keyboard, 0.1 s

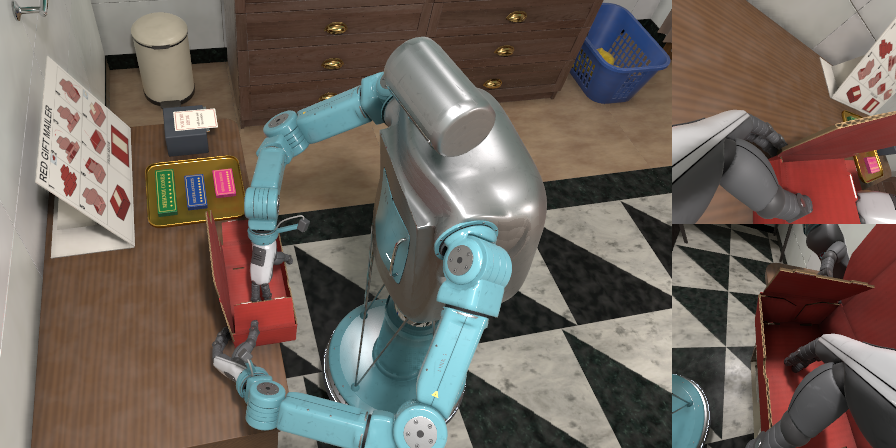R -34 1195 761, 35 92 20, -39 33 -86, 96, tips 15 -9 123, 21 106 124, 4 107 125. L -107 1160 613, 13 18 98, 81 -59 0, 59, tips 14 -11 125, 21 -82 125, 4 -87 126. Base. Camera 1234, 7 78 62, 100 -8 0

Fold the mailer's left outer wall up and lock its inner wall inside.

R> middle 0 -1 0 L> d1 f1 w2 q3 j1 x18 thumb 0 -2 -1 index 0 1 -1 middle 0 1 -1
